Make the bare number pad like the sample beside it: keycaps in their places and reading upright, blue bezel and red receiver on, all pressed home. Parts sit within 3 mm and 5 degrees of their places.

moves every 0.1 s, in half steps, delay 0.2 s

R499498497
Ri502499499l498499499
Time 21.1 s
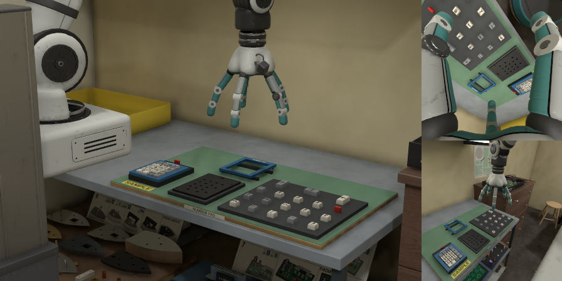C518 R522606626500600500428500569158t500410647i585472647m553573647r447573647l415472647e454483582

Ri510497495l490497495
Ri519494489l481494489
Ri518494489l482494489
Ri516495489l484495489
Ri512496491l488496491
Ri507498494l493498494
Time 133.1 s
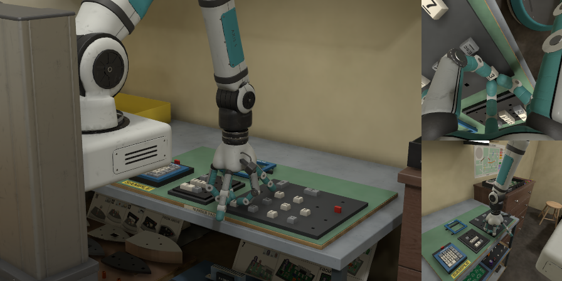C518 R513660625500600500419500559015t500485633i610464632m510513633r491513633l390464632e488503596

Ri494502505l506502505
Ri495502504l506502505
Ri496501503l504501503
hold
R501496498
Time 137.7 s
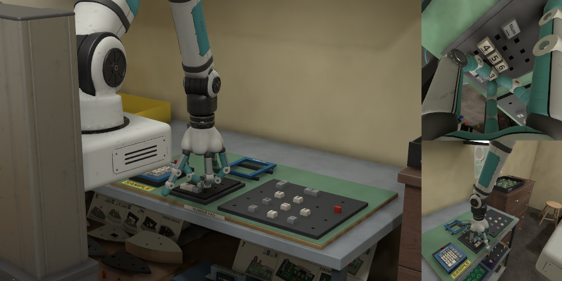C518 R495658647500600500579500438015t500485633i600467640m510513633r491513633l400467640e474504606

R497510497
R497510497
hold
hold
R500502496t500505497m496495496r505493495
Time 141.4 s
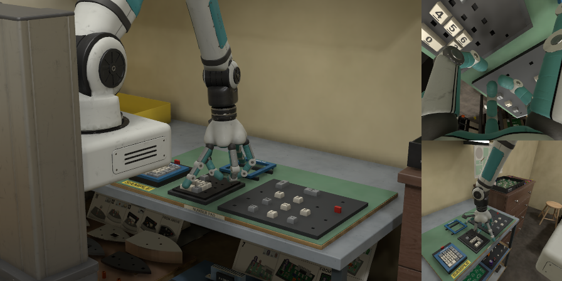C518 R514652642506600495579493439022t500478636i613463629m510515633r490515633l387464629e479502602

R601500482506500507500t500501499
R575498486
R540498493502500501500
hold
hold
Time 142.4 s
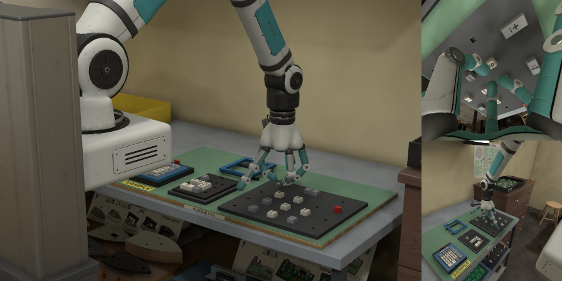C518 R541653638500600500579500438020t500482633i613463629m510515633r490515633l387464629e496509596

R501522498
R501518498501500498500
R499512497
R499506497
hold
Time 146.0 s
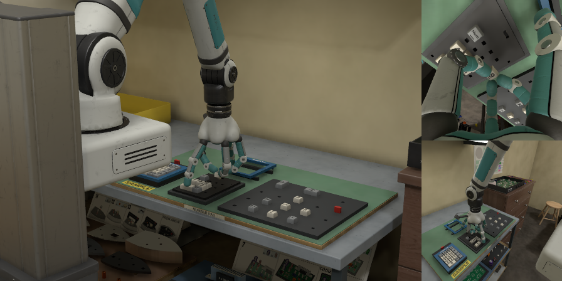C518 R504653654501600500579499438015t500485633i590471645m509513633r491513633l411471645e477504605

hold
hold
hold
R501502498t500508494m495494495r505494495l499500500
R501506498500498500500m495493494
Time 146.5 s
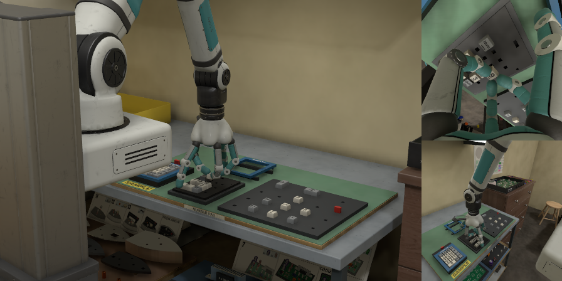C518 R501654655500600500578500438015t500485633i590471645m509513633r491513633l411471645e476505607

R500508496
R500508496
R499506497
R501504498
R501504498
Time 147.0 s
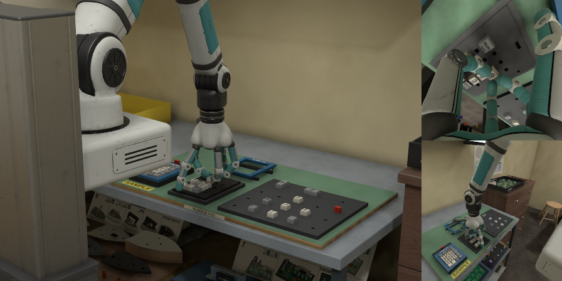C518 R501657655500600500579500438015t500485633i590471645m509513633r491513633l410471645e476506608

R499506497
R499510497
R499514497
R497516497
R498518495
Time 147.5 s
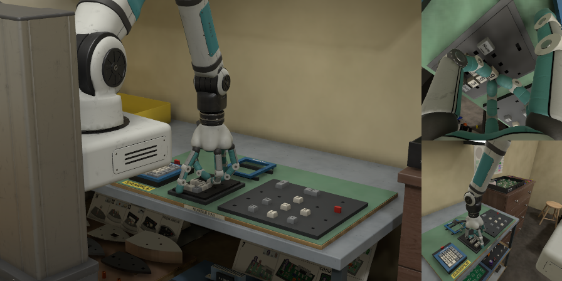C518 R501658655500600500579500438015t500485632i590471645m509513633r491513633l410471645e477507608

hold
R498510495
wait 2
R500504496t500504498m497496498r502496498
R499498497t500500501m500499500r500499500
Rt500499500m500501500r500501500
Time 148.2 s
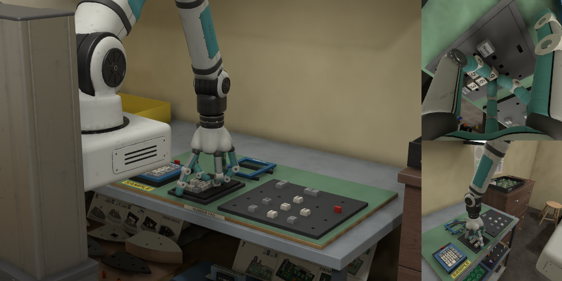C518 R501659655500600500579500438015t500485632i590471645m509513633r491513633l410471645e477509609

Rm501501500r499501500
Rt500498500r499502500
R502498496t500498500m501501500
hold
hold
R499492497
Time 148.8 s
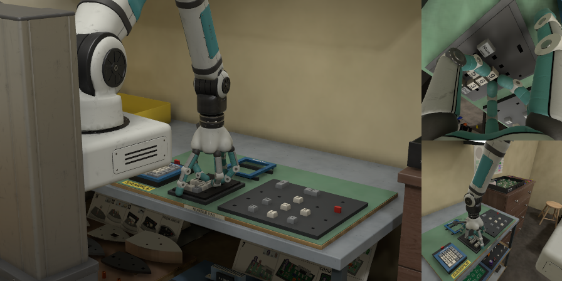C518 R501659655500600500579500438019t500483632i590471645m510514633r490515633l410471645e477508609

R499488497
R501484498i509497495r500499500l491497495
R503482497500498500500i513495492l486495491
R519476495500486500500i518494488l482494488
R541472491500470500500i514495490l486495490
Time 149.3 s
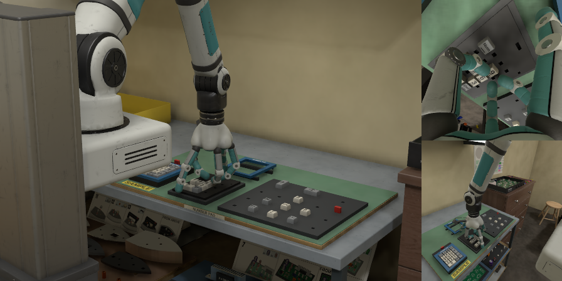C518 R501657655500600500579500439019t500483632i593470643m510515633r490515633l406470643e477507608

R570476484500448500500i510497492l490497492
R594482478500430500500i506498495l495498495
R605490477500422500500l497499497
R609496478500420500500i502499498
R608498476500418500500i501500499
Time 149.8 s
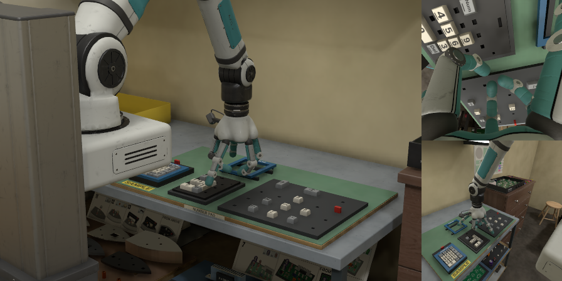C518 R518651651500600500598500479019t500483632i611464631m510515633r490514633l389464630e482506603

R608498476501418498500
R609500478501418498500
R609500478499418497500
R594500479499428497500
R567500485501448498500
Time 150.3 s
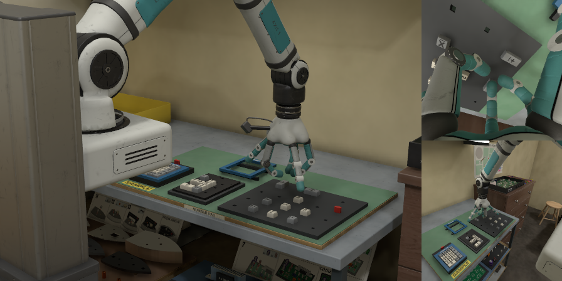C518 R548651646499600500584500554019t500483632i613464629m510515633r490514633l387464629e497513598

R539500490500470500500
R513498495500488500500
hold
hold
hold
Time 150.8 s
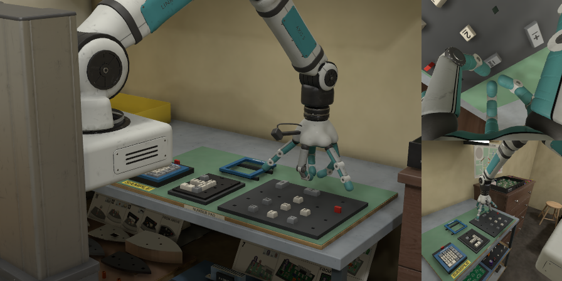C518 R561652643499600500561500579019t500483632i613464629m510515633r490514633l387464629e504519596

hold
R501508498
R501518498
R498526499
R498526499
R501522498
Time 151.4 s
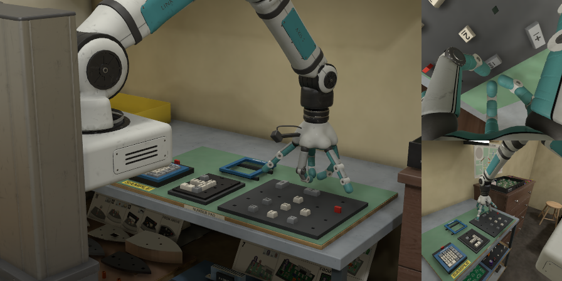C518 R561654643500600500561500579019t500483632i613464629m510515633r490514633l387464629e505520597

R501518498
R499512497
R499506497
hold
hold
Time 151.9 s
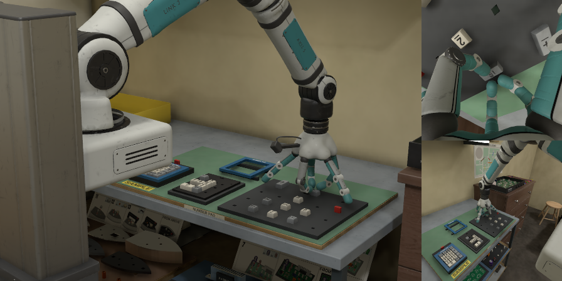C518 R561660643500600500562500579019t500483632i613464629m510515633r490514633l388464629e506524598

Rt500501500m499498500r501498500
Rt500505500m497496500r503496500
Rm497496500r503496500
Rt500502501m498498500r501498500
Rt500502497i499500501m499498497r501497497l501500501
Rt500504496i495501504m498496496r502496496l503501503
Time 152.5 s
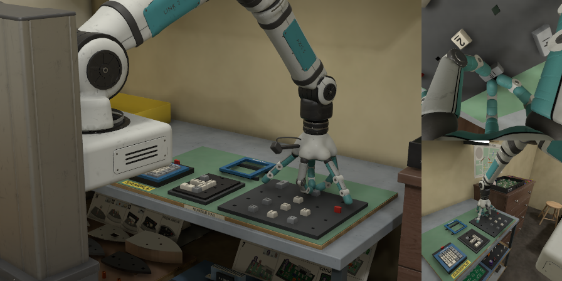C518 R561660643500600500562500579015t500484634i613464629m509513634r491513634l388464629e506524598

Rt500505495i494502505m497495495r503495495l506502505
Ri494502505m498495496l506502505
Ri494502505r502495496l506502505
Ri494502505l506502505
Ri494502504m499496498l506502504
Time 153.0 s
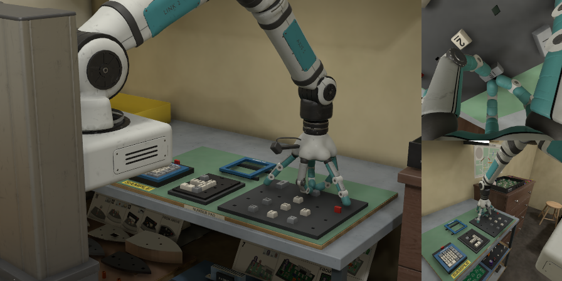C518 R561660643500600500562500579015t500484633i607465634m508513632r492513633l393465634e506524598

Ri494502504r501495497l506502504
R498496499i494502504l506502504
R498494499i493502504m500496498l507502504
R499490497t500506495i493502504l507502504
R501488498i494502503r500495497l507502504
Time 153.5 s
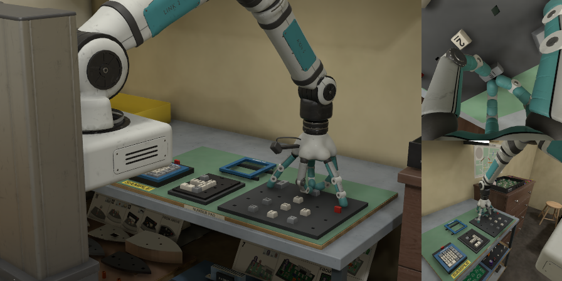C518 R561660643500600500562500579014t500484633i598468640m508513632r492513633l401468640e506524598

R501484498i495502503l506502503
R496482498500498500500
R479476498500486500500
R455470499500470500500
R423472498500446500500
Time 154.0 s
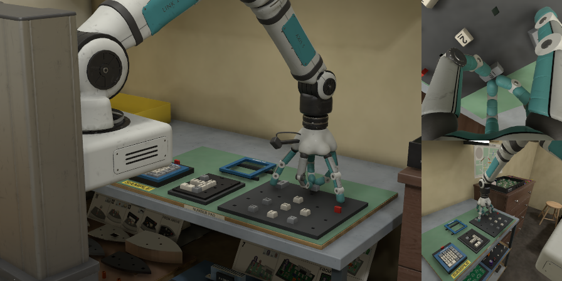C518 R560656643500600500560500580014t500484633i590471645m508513632r492513633l410471645e505522597

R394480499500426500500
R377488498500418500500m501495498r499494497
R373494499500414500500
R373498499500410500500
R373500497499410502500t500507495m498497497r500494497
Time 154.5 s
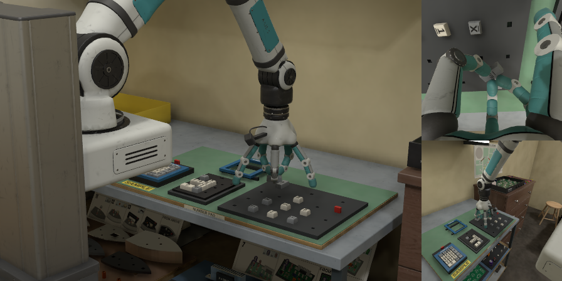C518 R535651643500600500503500600014t500484633i590471645m508513632r492513633l411471645e493509598

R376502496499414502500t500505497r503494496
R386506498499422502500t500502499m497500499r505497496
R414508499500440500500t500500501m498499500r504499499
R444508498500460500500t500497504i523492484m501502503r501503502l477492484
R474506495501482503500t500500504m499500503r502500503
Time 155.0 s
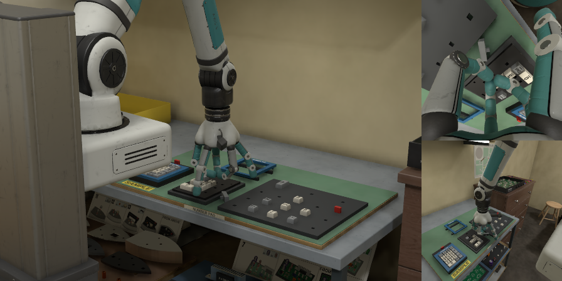C518 R502652643501600500430501572005t500490628i590471645m507509629r493508630l411471645e478501601

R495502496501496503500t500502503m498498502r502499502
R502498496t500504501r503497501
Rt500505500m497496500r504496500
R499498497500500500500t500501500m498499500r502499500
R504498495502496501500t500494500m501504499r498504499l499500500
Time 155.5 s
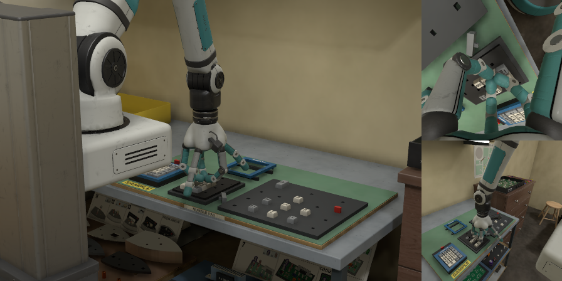C518 R497654643500600500422500562003t500491633i612463630m507508633r494507633l388463629e474500602

R509498493502490501500t500490500m503507499r496508499
R516498487504482502500t500490500m504507499r496508499
R520500484506472502500m503505500
R523500481505468504500r498503500
R526498480505468504500
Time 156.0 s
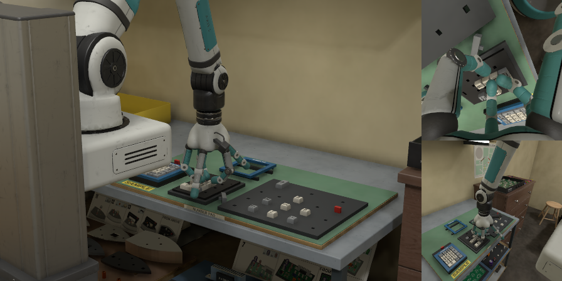C518 R499654642499600502416498554017t500483633i612463630m510513633r490513633l387463629e476500601

R525498482505468504500
R525498482505468504500
R521498485504474502500
R515498489502482501500
R508498492502490501500
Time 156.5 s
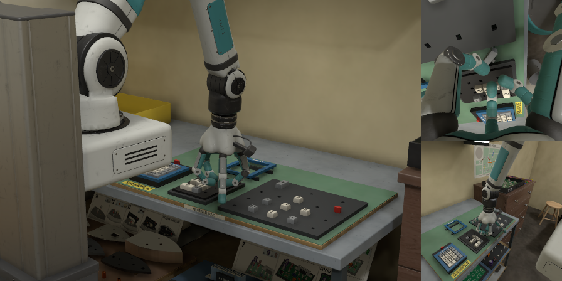C518 R506654637494600505404493526021t500481633i612463630m511515633r489515633l387463629e481500597

hold
R500498496500498500500
hold
R501500498
R501506498
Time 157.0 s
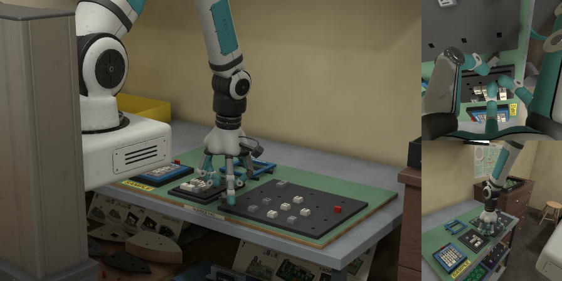C518 R507654636493600505402492519021t500481633i612463630m511515633r489515633l387463629e483500596

R501512498
R501518498
R499522497
R499520497
R501516498
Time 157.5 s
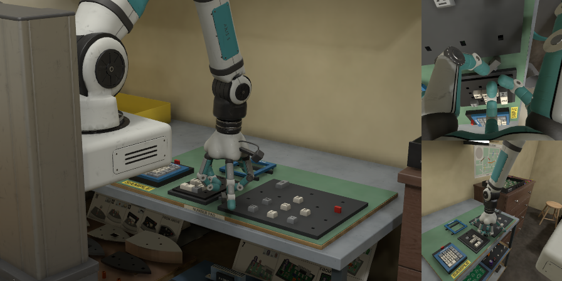C518 R507657636493600505402492519021t500481633i612463630m511515633r489515633l387463629e484502598

R502512496
R501506498
hold
R499500497
Rt500503500m498498500r501498500
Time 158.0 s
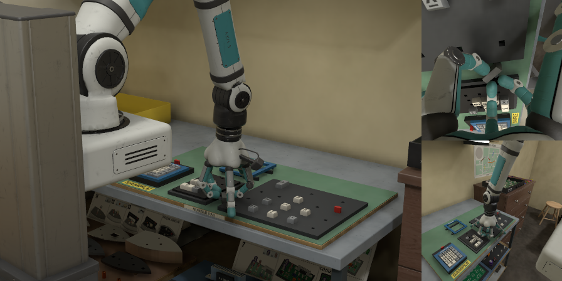C518 R507661636493600505402492519021t500481633i612463630m511515633r489515633l387463629e486505600

Rt500505500m497496500r503496500
Rt500505500m497496500r503496500
Rt500505500m497495500r503496500
Rt500503500m497495500
Rt500500499m497495500r500500499
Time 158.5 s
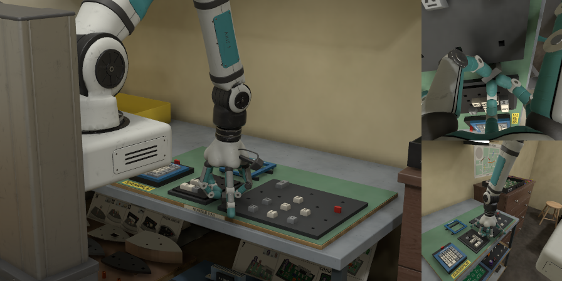C518 R507661636493600505402492519012t500486633i612463630m508511633r491512633l387463629e486505600

Rt500501499m499499499r501498499
Rt500504497m499498497r502497497l501500501
Rt500506496i497501503m498497496r503495497l503501503
Rt500507496i493502506m497496496r503494496l507502506
Rm497495496l507503506
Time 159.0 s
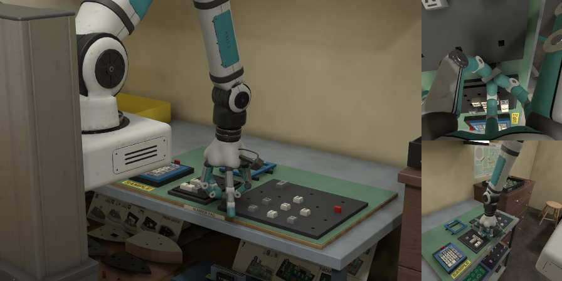C518 R507661636493600505402492519010t500487633i612463630m507509633r492512633l388463630e486505600

Ri493502506l507502506
Ri494502505l506502505
Ri494502505m498494496l506502505
hold
hold
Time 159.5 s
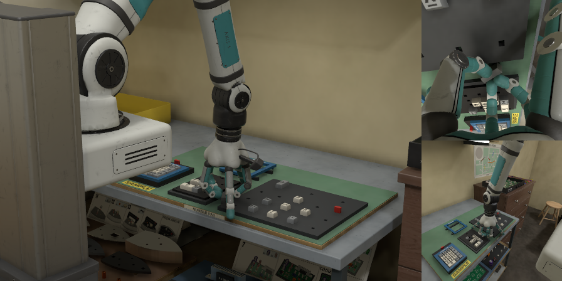C518 R507661636493600505402492519009t500487633i603466637m506510633r492511633l397466637e486505600

R501496498
R501492498
R499490497
R499488497
R499484497
R502484496
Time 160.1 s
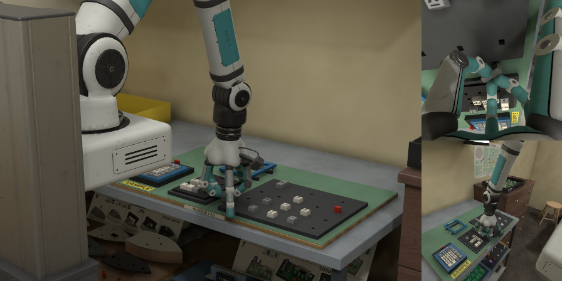C518 R507660636493600506402492519009t500487633i600467640m506510633r492511633l400467640e486505600

R504484491500504500500m499493495
R508486486500510500500
R512488481500518500500
R515492476500524500500
R516494472500526500500
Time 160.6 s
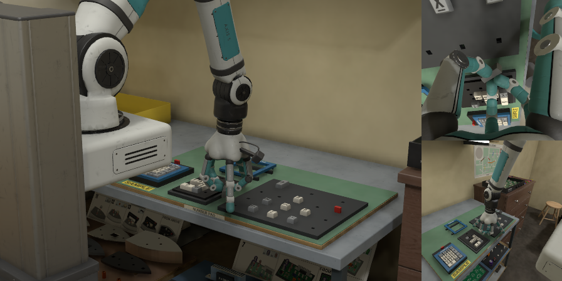C518 R508656635493600506403492522009t500487633i600467640m506510633r492511633l400467640e485502597

R517498470500526500500
R517500470500528500500
R519502471500528500500
R518502473500526500500
R515504474500522500500
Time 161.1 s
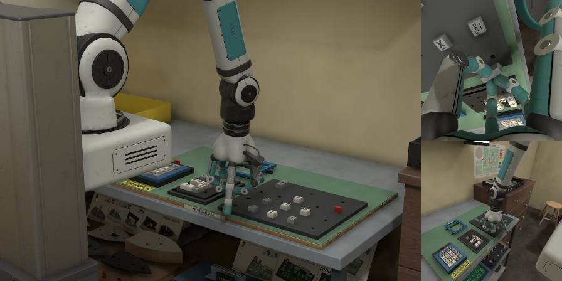C518 R512655628495600507411492545009t500487633i600467640m506510633r492511633l400467640e487500593

R510506480500516500500
R505506487500512500500
R503502493
Rm500493496
hold
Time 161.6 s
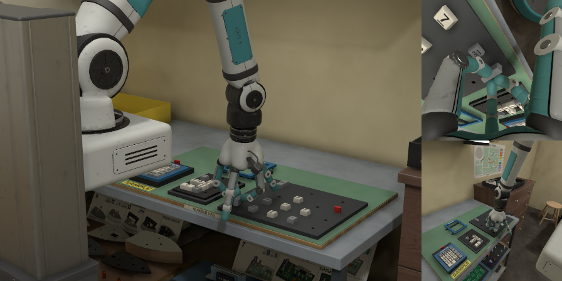C518 R516657623496600508421492561009t500487633i600467640m506510633r492511633l400467640e490501591

hold
R501500498500510500500
R502504496500520500500
R502506496500514500500
R499504497
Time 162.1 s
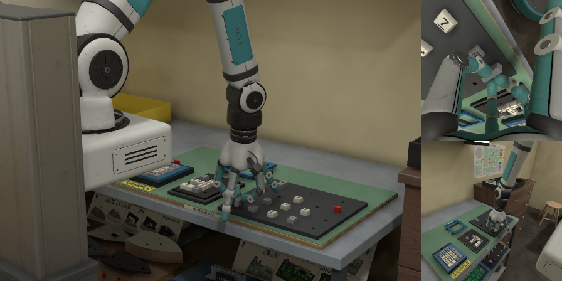C518 R516657623496600508424492564009t500487633i600467640m506510633r493511633l400467640e490501590

R499502497
R499502497t500505497m500495497r502496497
Rt500502499m500498499r501498499
Rt500499500m500501500r500501500
Rr499501500
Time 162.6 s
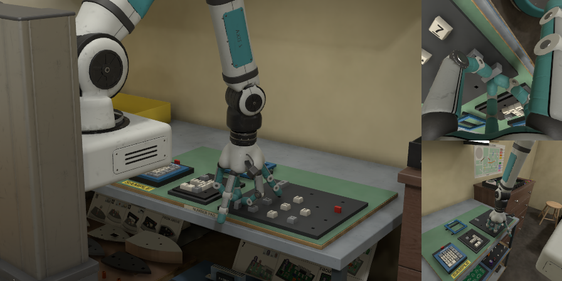C518 R516659622497600508428492569009t500487633i600467640m506510633r493511633l400467640e491502591

Rt500498500m501501500
Rm501501500r499501500
Rt500497500i501500499m502503500r498503500l499500499
Rt500496500i507498495m503504500l493498495
Rt500497499
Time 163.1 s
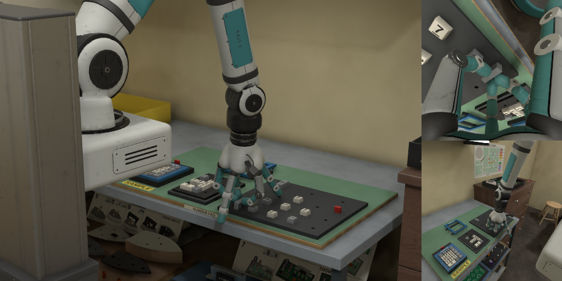C518 R516659622497600508428492569012t500485633i600467640m507511633r492512633l400467640e491502591

Ri509497493m502502499l492497493
Ri507498494r499500499l493498494
Ri506498495l494498494
hold
Rl497499497
